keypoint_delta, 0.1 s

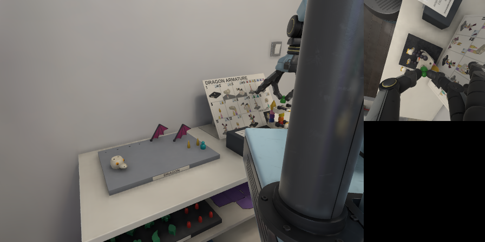R 447 208 870, -8 99 7, -74 -10 66, 9, tips 0 -18 175, 30 110 169, 0 15 177, -30 112 167. Camera 409, -1 34 94, 100 4 0

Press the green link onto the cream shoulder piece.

R499506499497499507510501495t500510496i500497501m500482493r500500500
